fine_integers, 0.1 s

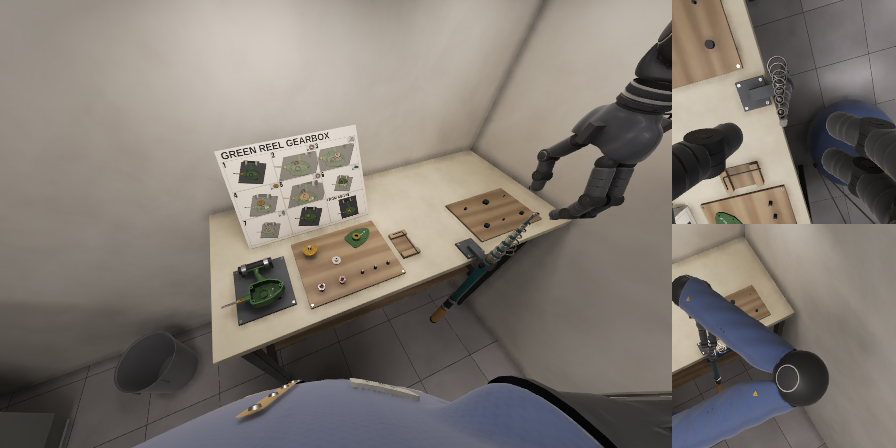R 466 -462 279, 0 0 -100, -100 -1 0, 62, tips 0 -43 177, 15 41 178, -15 42 178. Base. Camera 131 -9 592, 66 -1 -75, -2 -100 -1
46639,-46239,27854,22377,-22050,42,6211,0,-4314,17683,1517,4137,17803,-1517,4158,17795,0,0,0

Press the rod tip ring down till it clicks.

46637,-46254,25413,22378,-22067,52,6214,0,-4243,17689,1517,4127,17811,-1517,4127,17791,-2,-6,-2
